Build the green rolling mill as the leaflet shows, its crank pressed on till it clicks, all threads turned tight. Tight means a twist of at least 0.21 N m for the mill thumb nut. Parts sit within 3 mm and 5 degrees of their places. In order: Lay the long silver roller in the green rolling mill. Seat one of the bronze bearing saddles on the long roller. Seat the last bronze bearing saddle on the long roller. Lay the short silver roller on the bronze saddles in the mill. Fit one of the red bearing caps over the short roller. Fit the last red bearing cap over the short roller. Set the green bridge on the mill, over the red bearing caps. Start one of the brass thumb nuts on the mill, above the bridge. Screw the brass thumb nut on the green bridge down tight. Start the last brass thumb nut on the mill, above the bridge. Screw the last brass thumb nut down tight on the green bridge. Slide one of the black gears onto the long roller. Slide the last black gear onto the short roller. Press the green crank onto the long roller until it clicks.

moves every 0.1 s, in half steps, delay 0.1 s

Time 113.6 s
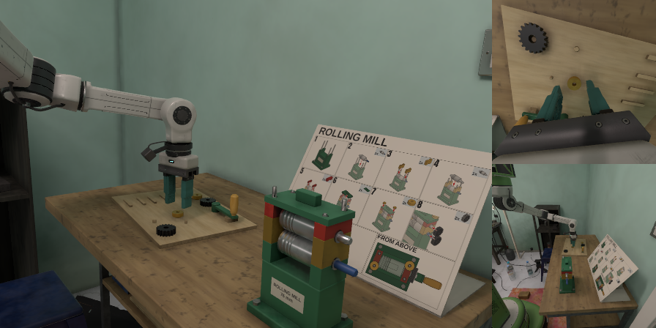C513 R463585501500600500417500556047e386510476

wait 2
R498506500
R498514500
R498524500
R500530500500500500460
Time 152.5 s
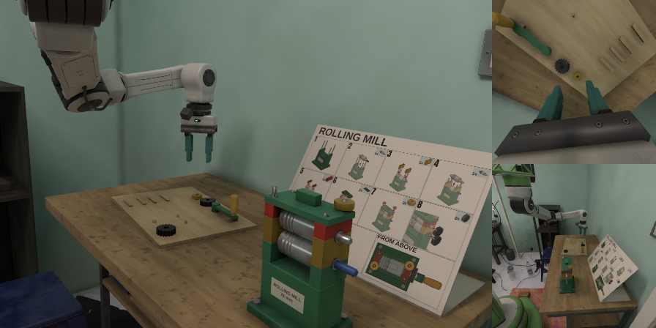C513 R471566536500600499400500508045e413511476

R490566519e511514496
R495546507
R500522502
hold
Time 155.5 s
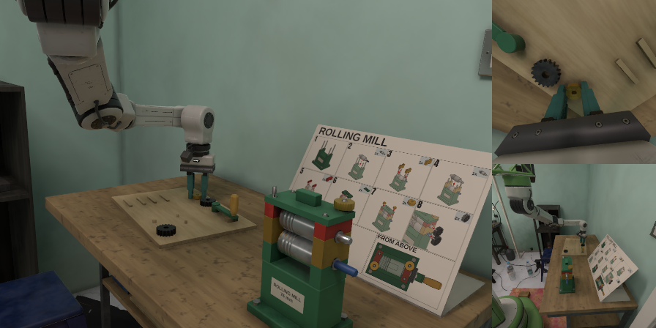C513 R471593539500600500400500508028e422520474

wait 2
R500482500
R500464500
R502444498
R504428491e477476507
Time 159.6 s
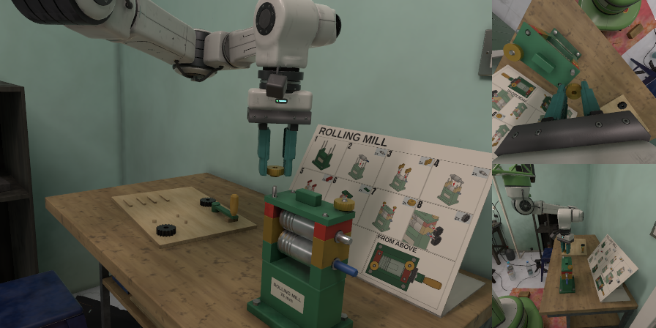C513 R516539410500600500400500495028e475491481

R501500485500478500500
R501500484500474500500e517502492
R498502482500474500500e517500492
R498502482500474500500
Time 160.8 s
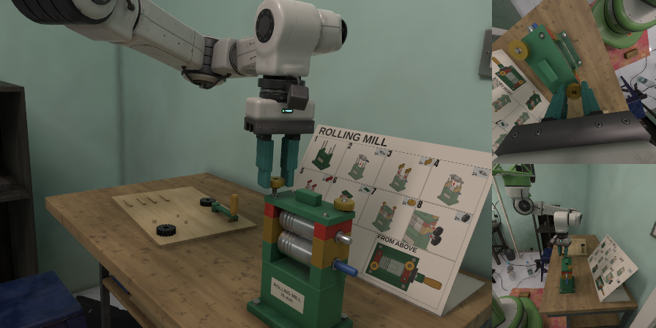C513 R516542403500600500406500465028e481495477

hold
hold
R500506500
R500514500500508500500
R500512500500546500500
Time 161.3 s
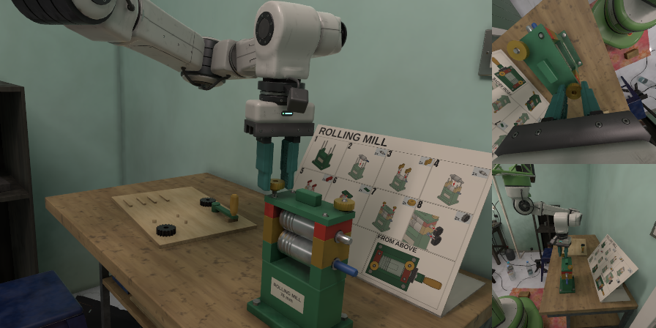C513 R516543403500600500406500465028e481496477

R500504500500588500500e503476505
R500500500500610500500
R500500500500616500500e506464507
R500500500500616500500
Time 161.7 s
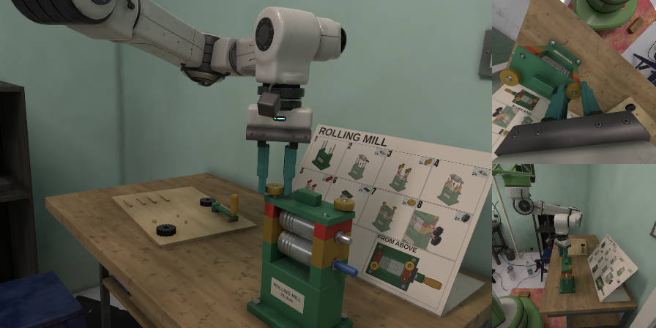C513 R516545403500600500404500527028e481491478

R500500502500616500500
R500500502500616498500e503470504
R500500502500616498500
R500500502500616500500
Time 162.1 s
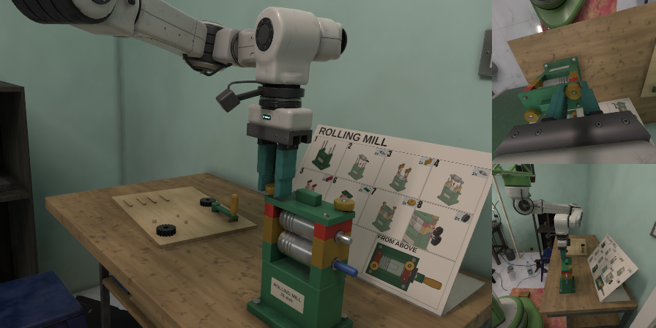C513 R516545403500600500456500590028e482485479

R500500502502616500500e506474501
R500500502502616500500e507466503
R500500502500616500500
R500500502500614500500
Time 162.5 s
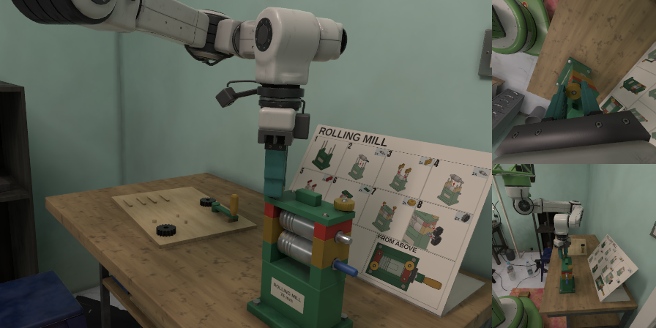C513 R516545403500600500528500596028e483480479

R500500502502614500500e506476501
R500500502502616500500
R500500502500616500500e504474499
R500500502500616500500
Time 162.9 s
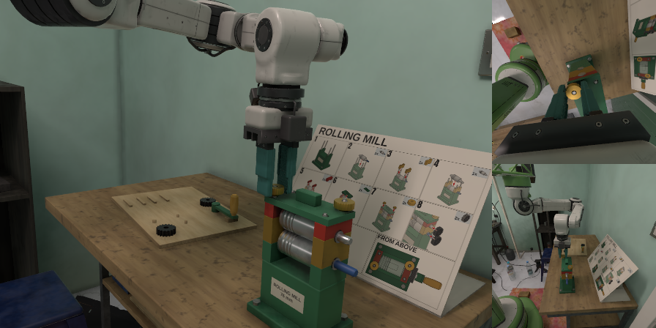C513 R516545403500600500594500534027e484475479

R500500502500616500500
R502500502500616500500e504482499
R502500502500616500500
R502500502500616498500e500480500
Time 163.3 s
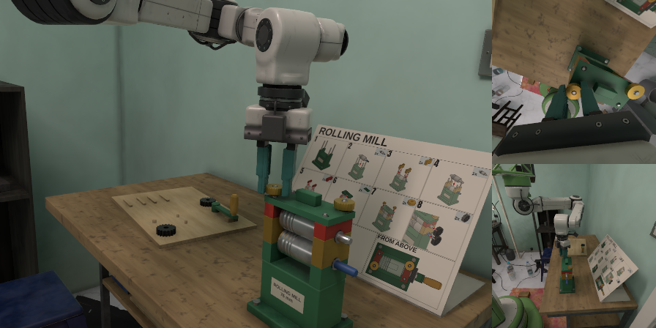C513 R516545403500600500592500462027e485472478

R502500502500616498500
R502500502500616500500e502482500
R502500500500616500500
R502500500500616500500e502486500
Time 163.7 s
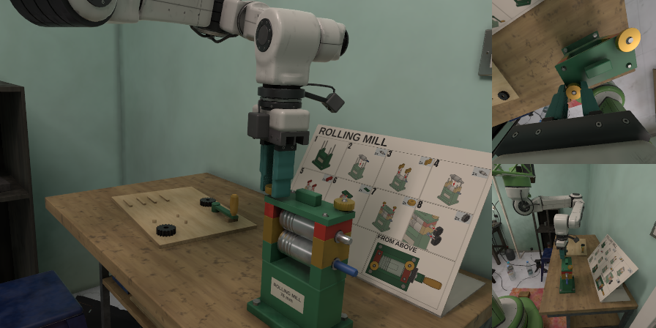C513 R516545403500600500533500406027e486468478

R500500500500616500510e504484497
R500500500500616500508
R500500500498608500500e502484498
R500500500498568500500
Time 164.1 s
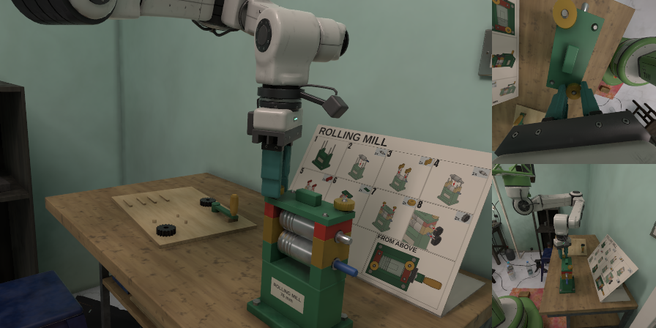C513 R516545403500600500443500418031e487464477

R500500500500518500500
R500500500500456500500
R500498500500406500500
R500498500500380500500e496510503
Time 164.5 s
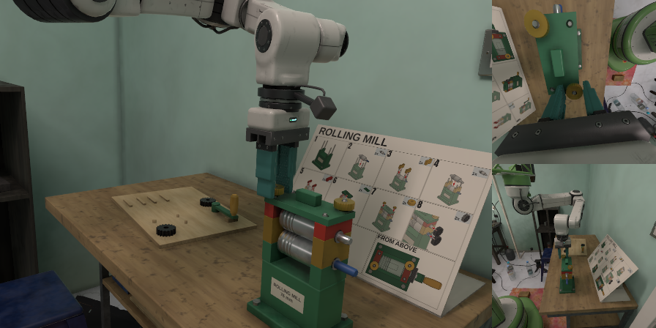C513 R516545403500600500445500416035e486466478

R500498500500376500500
R500498500500376500500
R500500500500378500500e496516503
R500500500500378500500
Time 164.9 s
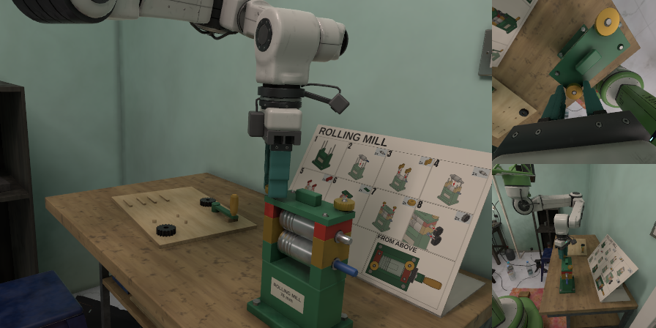C513 R516545403500600500531500405035e485469478

R500498500500376500500e498514500
R498498500500376502500
R500500498500378502500
R500500500500378500500e498520498
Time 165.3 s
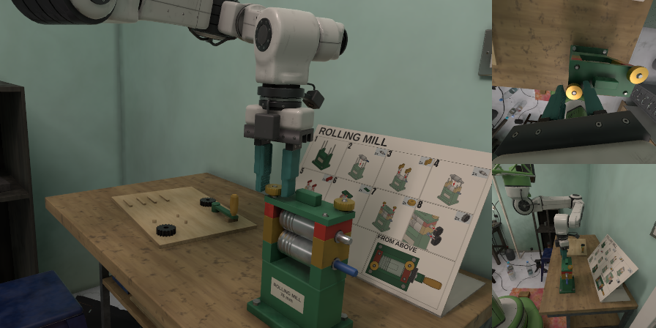C513 R516545404500600500589500454035e485471479

R500500500500376500500
R500500500500376500500e498518498
R500500500500376500500
R500498500500378500500e496518501
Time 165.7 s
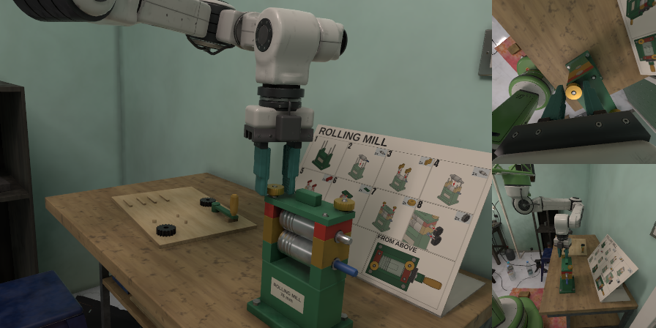C513 R516545404500600500586500551035e484477479

R498500500500378500500
R500500498500376502500e498522500
R500500498500376502500
R500500500500376500500e496522499
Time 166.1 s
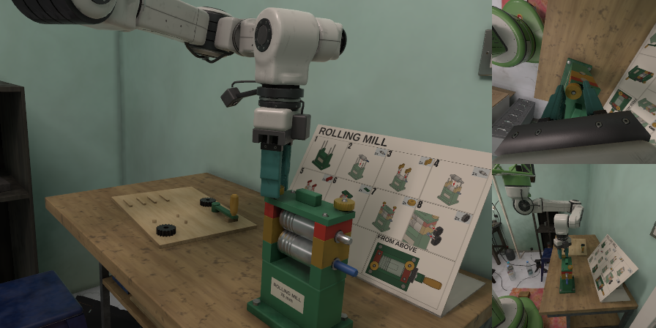C513 R516545404500600500525500597035e483480479

R500500500500376500500
R500498500500378500500
R500500500500378500500e495528497
R500500500500376500500
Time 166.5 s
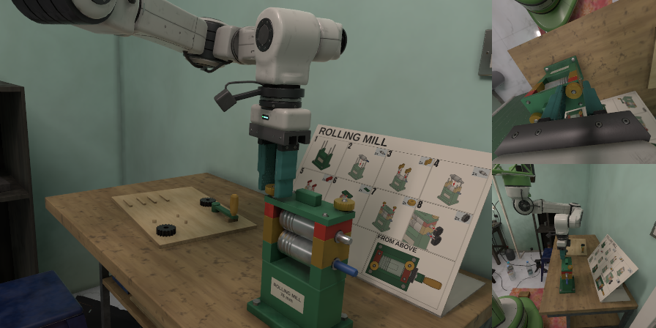C513 R516545403500600500441500580035e482486479

R500500500500376500465e495528495
R500500500500378500500
R500500500500386500500e496528493
R500500498500426500500
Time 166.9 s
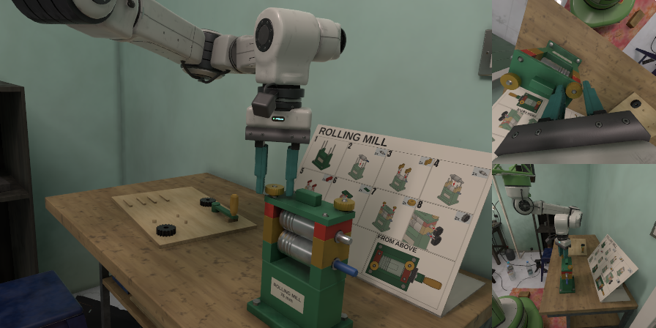C513 R516545404500600500400500504032e481492478

hold
R502498500500496500500
R502498500500500500500
hold
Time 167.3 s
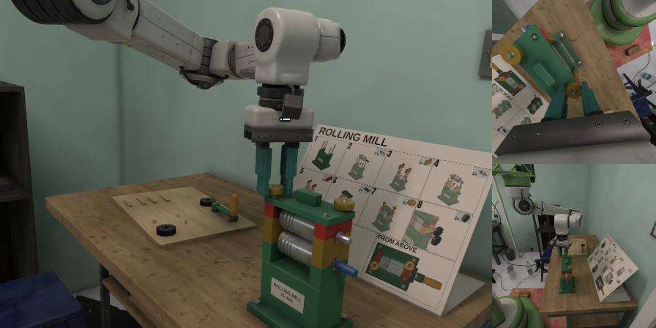C513 R516545404500600500404500471029e480495477

hold
R502500500500550500500
R502500500500600500500e507468505
R502500498500624500500
R500500498500626500500
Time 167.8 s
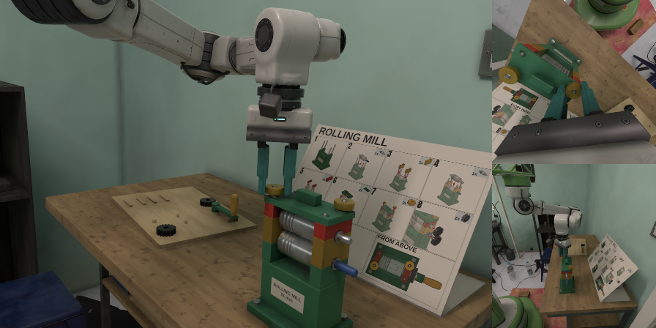C513 R516545404500600500401500515029e481492478

R500500498500626500500e509466502
R500500498500626500500
R500500500500624500500
R500500500500624500500e506470501
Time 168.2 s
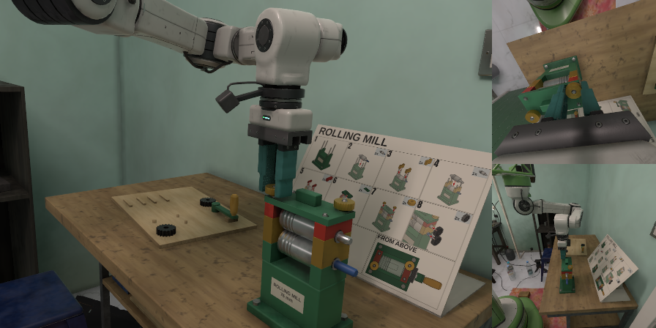C513 R516545403500600500461500592029e482485479

R498500500500624500500
R498500500500622500500e504470501
R498500500500622500500
R498500502500624500500
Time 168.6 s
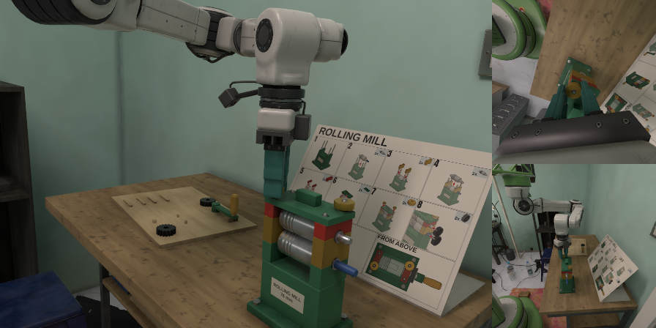C513 R516545403500600500537500593029e483480479

R498500502500624500500e504478497
R498500502500624500500
R498500502502622500500e506472499
R501500504502622500500
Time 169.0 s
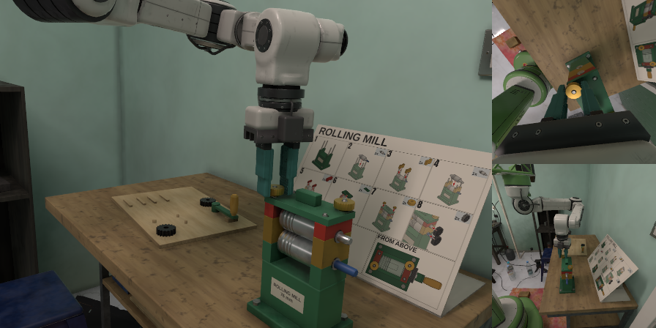C513 R516545403500600500598500518029e485474479

R501500504502624500500
R501500504502624500500e505478497
R501500504500622500500
R501500504500622498500e500480498
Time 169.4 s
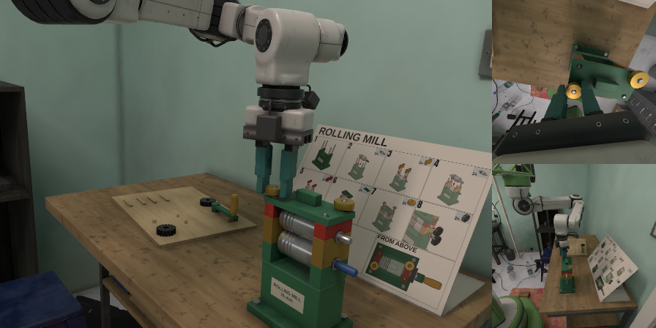C513 R516545403499600500576500435029e485470478

R503500504500624498500
R503500504500624498500e503480495
R502500502500622498500
R502500502500622498510
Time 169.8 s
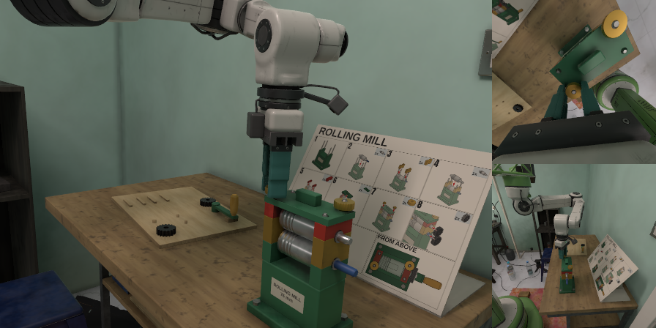C513 R516545403499600500497500400029e486466478

R502500502500624498506e502484498
R502500502500616498500
R502500500500574500500
R502498500500520500500
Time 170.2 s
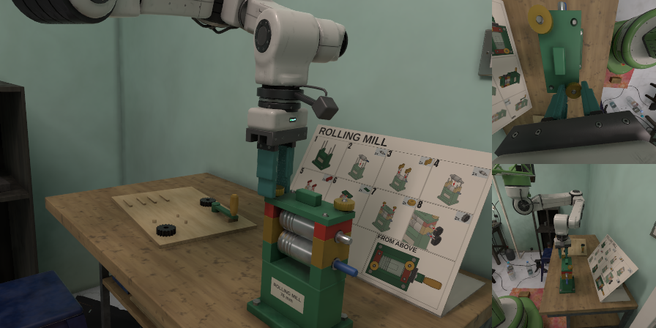C513 R516545404500600500429500430037e487464477

R502498500500456500500
R500498500500406498500e496504503
R500498500500382500500
R500498500500376500500
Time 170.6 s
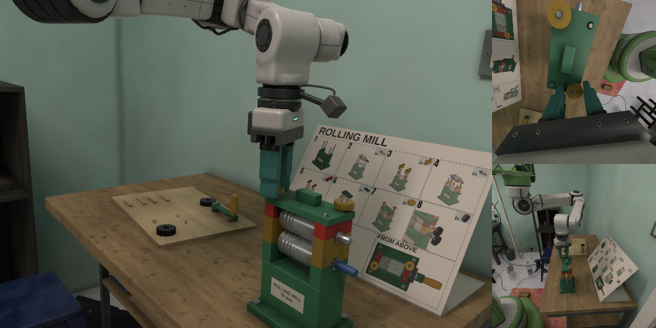C513 R516545403500600500465500406035e486465477

R500500500500376500500e496514503
R500500500500376500500
R500500500500376500500
R500500500500376500500e498514500
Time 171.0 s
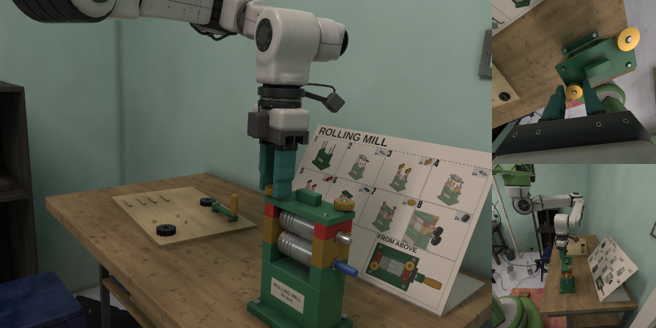C513 R516545403500600500551500414035e486468478

R500498500500378500500
R500498498500378500500
R500500498500376500500e498522500
R500500500500376502500
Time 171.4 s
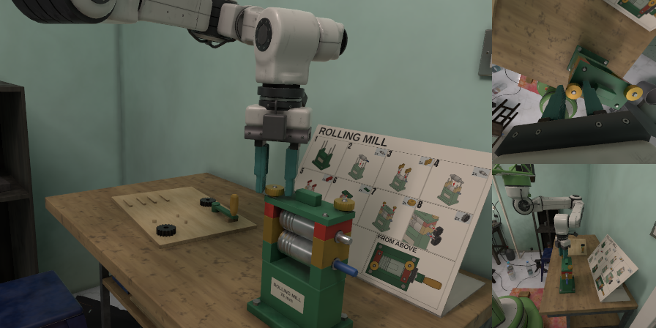C513 R516545403500600500600500497035e484473479

R500500500500378500500e498514500
R500500500500378500500
R500498500500376500500
R500498500500376502500
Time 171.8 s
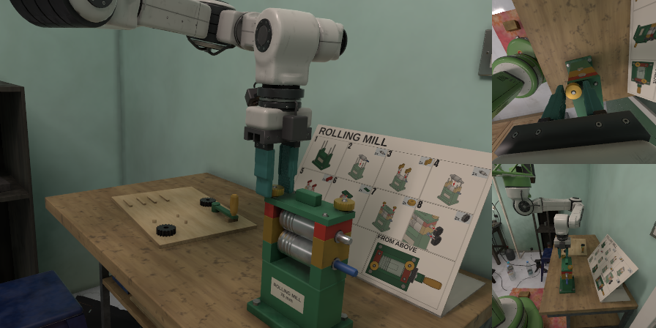C513 R516545403500600500573500568035e484476479

R500500500500376502500e498522498
R500500500500378500500
R498500500500378500500e494522499
R498500500500376500500
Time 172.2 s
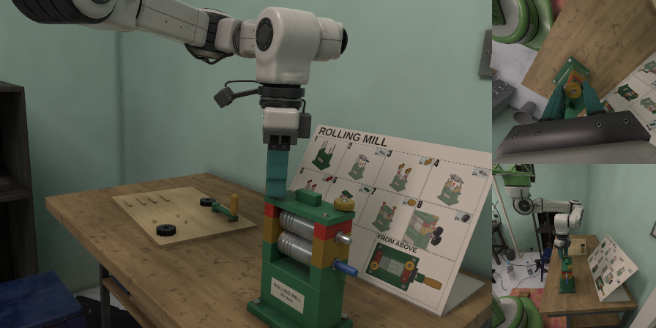C513 R516545404500600500492500600035e483481479

R500500498500376500500e496524499
R500500498500378500500
R500500500500378500500
R500500500500376500465e495528497
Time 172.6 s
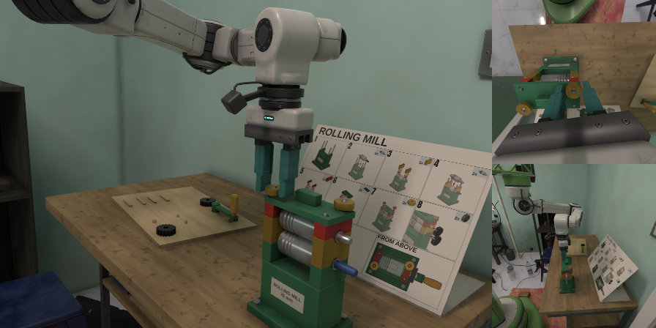C513 R516545404500600500412500547035e481488479

R500500500500376500500
R500500498500386500500
R500498500500426500500
hold
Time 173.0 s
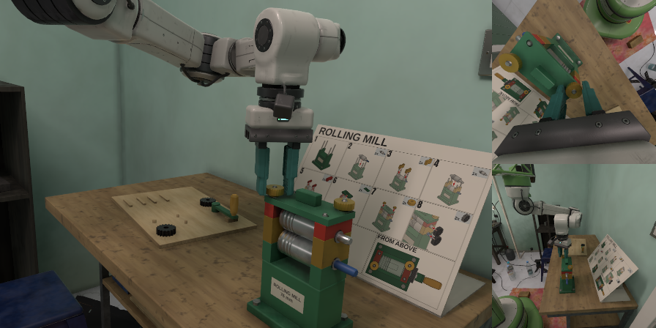C513 R516545403500600500404500474028e480494478

hold
R502498500500500500500
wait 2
R500500500500550500500e505476503
R500500500500600500500
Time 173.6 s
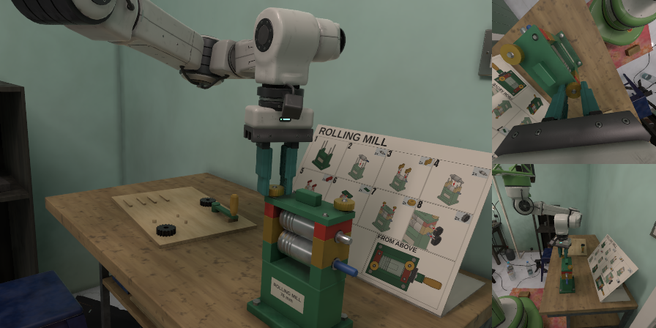C513 R516545404500600500401500483027e481493478

R500500500500622500500
R500500500500624500500e507470503
R500500500500624500500
R500500500500624500500e507466503
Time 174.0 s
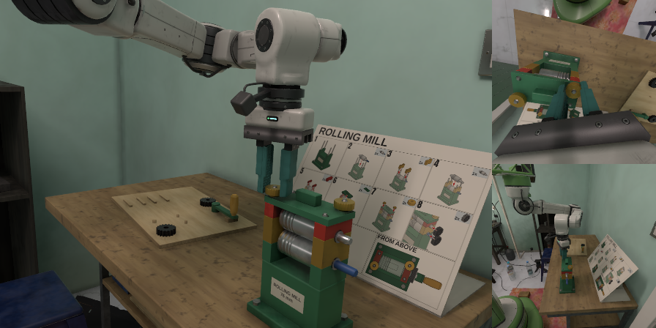C513 R516545403500600500425500566027e482487479

R500500500500622500500
R500500500500622500500
R500500500500624500500e506472501
R500500500500624500500
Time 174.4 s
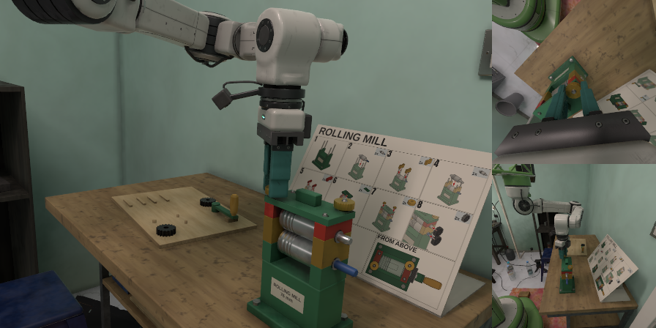C513 R516545403500600500493500600027e483482479

R498500500500624500500e503472504
R498500502500622500500
R498500502500622500500
R500500502500624500500e504476499
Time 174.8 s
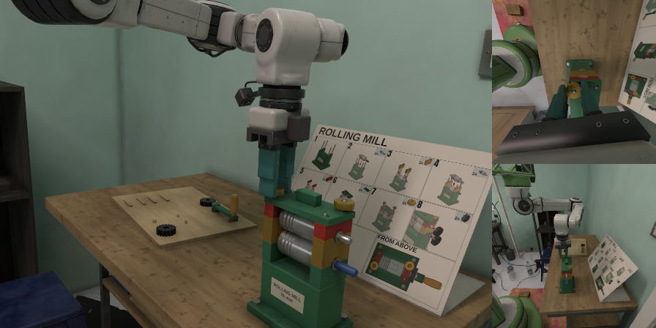C513 R516545403500600500573500568027e484477479

R500500502500624500500
R500500502500624500500e502478502
R500500502500624500500
R500500502500622500500e502476500
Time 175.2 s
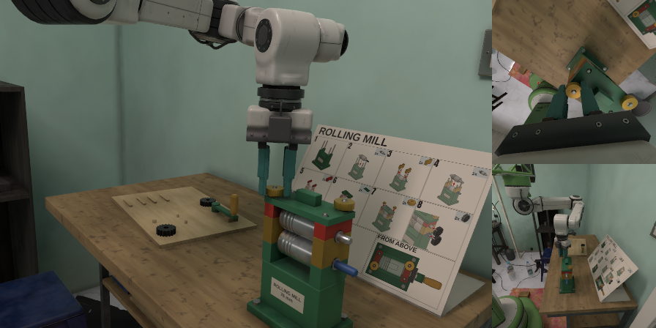C513 R516545403500600500596500474027e485471478

R500500502500622500500
R500500502500624500500
R500500502500624500500e504480497
R502500502500624500500
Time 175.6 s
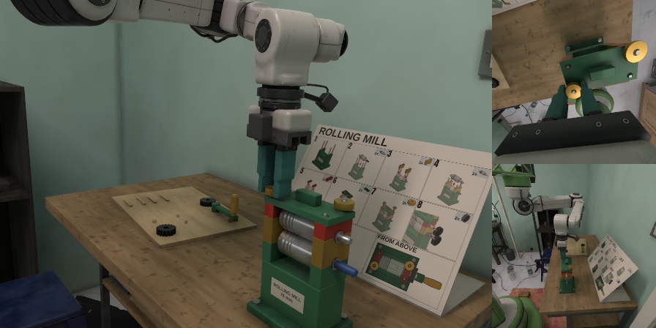C513 R516545403500600500540500408027e486467478

R502500502500622500500
R502500502500622500510e502488498
R502500502500624500508
R502500502500616500500e504482497
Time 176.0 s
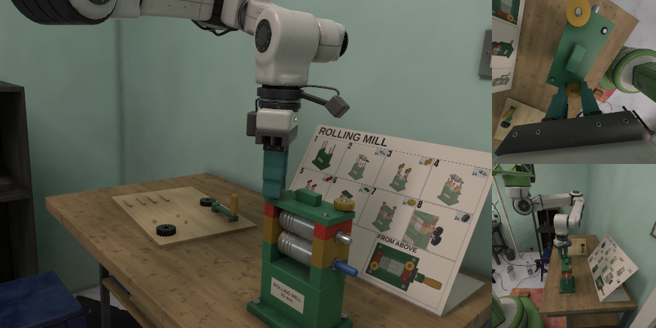C513 R516545403500600500464500407027e486465477

R502500500500574500500
R500498500500522500500
R500498500498460500500
R500496500500412500500
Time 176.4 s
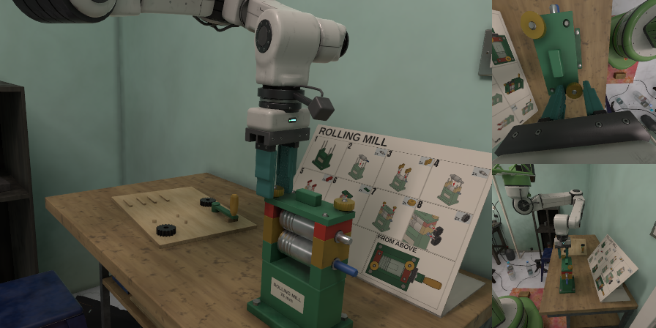C513 R516545404500600500431500428035e487463477

R500498498500390500500e496514503
R500500498500388500500
R500500500500388500500e496512503
R500498500500388500500
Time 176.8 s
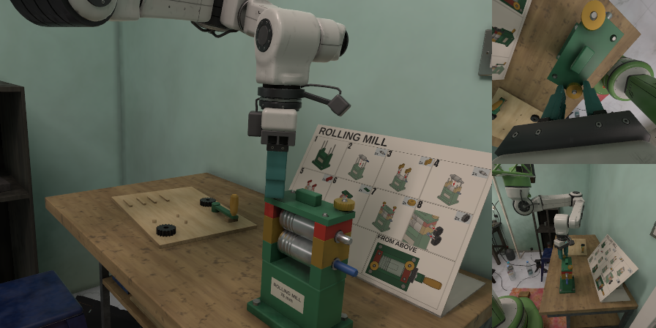C513 R516545403500600500512500401035e486466478

R500500500500388500500e496512503
R500500500500388500500
R500500500502388500500e502510500
R500498500502388500500
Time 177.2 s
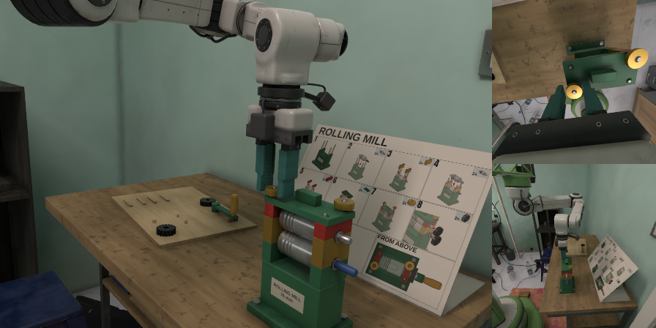C513 R516545403500600500574500432035e485469478

R500500500500388500500
R500500500498386500500e494518501
R500500500500386500500
R500498498500388500500
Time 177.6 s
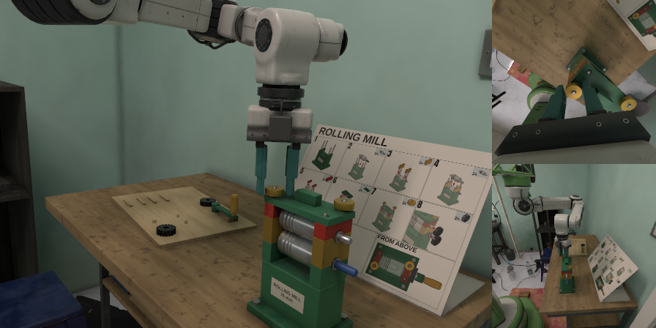C513 R516545404500600500598500518035e484473479

R500500498500388500500e498518500
R500500500500388500500
R500500500500388500500e498518498
R498500500500388502500
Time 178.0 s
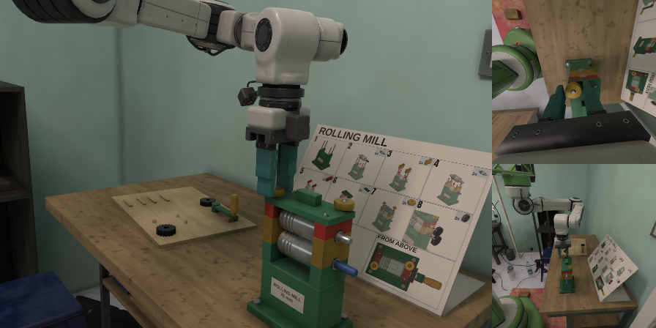C513 R516545403500600500563500578035e484476479

R500498500500388502500e498518500
R500500500500388500465
R500500500500388500500e494520501
R500500500500394500500
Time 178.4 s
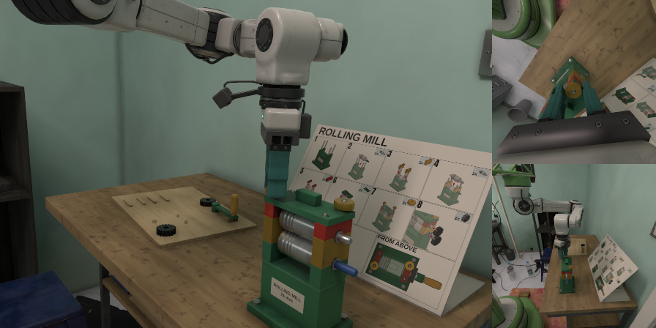C513 R516545404500600500477500597035e483482479

R500500500500432500500
hold
hold
R500500500
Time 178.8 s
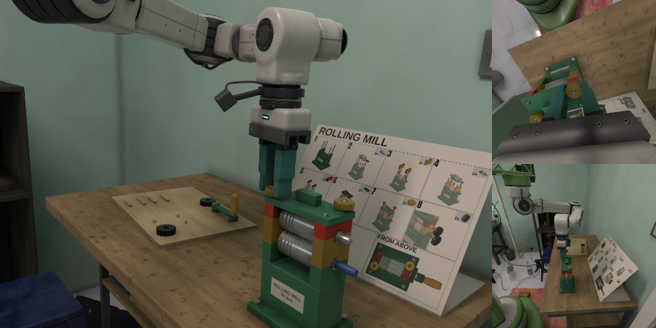C513 R516545403500600500449500586029e482484479

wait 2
R500500500500542500500
R500500500500584500500e506474501
R500500500500604500500
R500500500500606500500
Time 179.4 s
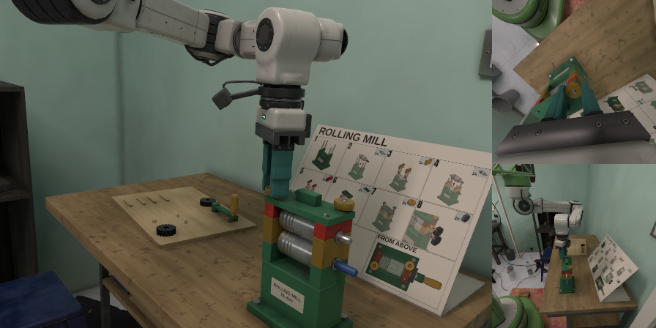C513 R516545403500600500485500599029e483481479

R500500502500606498500e502476500
R500500502500606498500
R500500502500606500500
R500500502500606500500
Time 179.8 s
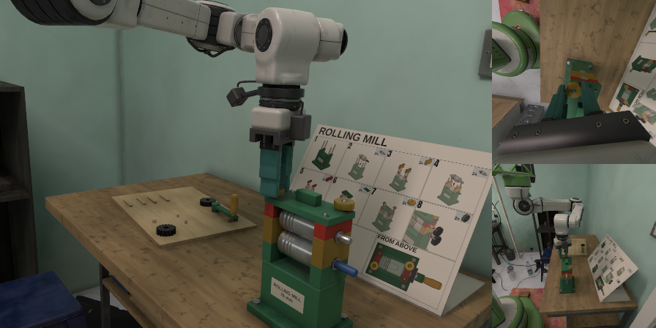C513 R516545403500600500558500581029e484477479

R500500502500606500500e504480497
R500500502500602500500
R500500502500586500500
R500500502500568500500
